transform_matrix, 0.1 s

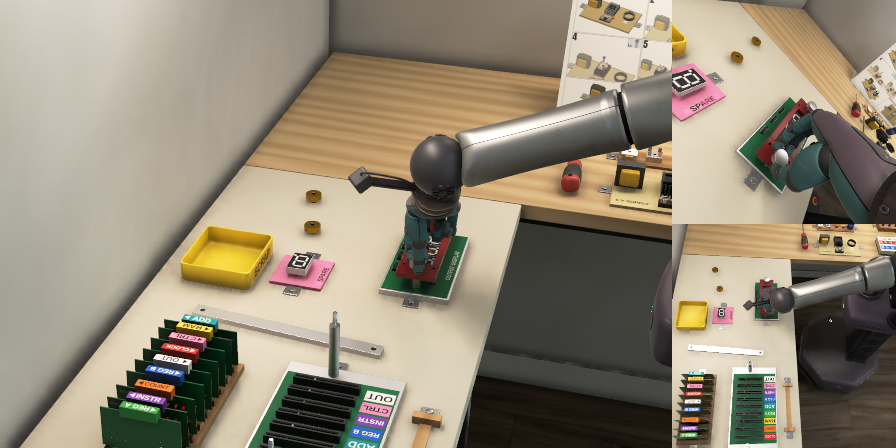R 480 218 58, 0 0 -100, 39 -92 -1, 16, tips 15 30 124, 24 60 126, 6 61 125, -10 40 61, -21 40 55. Base. Camera 2 1535 898, 37 -79 -49, -90 -43 2
matrix: 0.921 0.388 -0.005 0.480 0.388 -0.921 0.005 0.218 -0.002 -0.006 -1.000 0.058; gripper: 0.016; thumb: 0.015 0.030 0.124; index: 0.024 0.060 0.126; middle: 0.006 0.061 0.125; ring: -0.010 0.040 0.061; little: -0.021 0.040 0.055
base: 0.000 0.000 0.000

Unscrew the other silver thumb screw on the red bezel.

matrix: 0.525 0.851 0.001 0.480 0.851 -0.525 0.001 0.218 0.001 0.000 -1.000 0.058; gripper: 0.001; thumb: 0.016 0.048 0.119; index: 0.023 0.051 0.123; middle: 0.006 0.054 0.122; ring: -0.010 0.040 0.059; little: -0.021 0.040 0.053
